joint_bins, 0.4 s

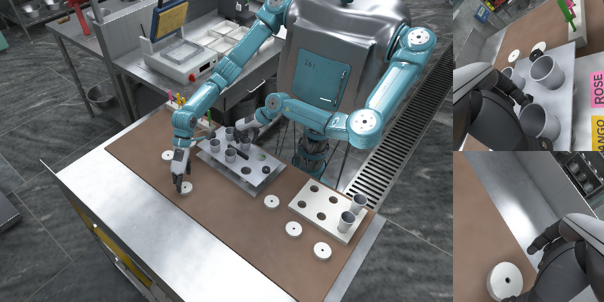R joints 54 14 -33 46 41 -52 -13, 649 -196 915, 0 0 -100, 92 39 0, 46, tips 15 5 124, 15 89 125, 6 43 75. L joints 69 6 -94 96 38 -59 47, 387 -124 957, 1 1 -100, -60 80 0, 28, tips 15 -16 124, 15 -75 126, 7 -44 63. Torso joints 411. Base. Camera 1057 378 1798, -51 -45 -73, -65 76 -2

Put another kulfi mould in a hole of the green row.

128 128 128 128 128 128 128 122 128 128 128 128 128 128 128 128 128 145 159 136 165 146 117 130 107 128 132 128 128 121 128 128 129 136 128 128 128 128
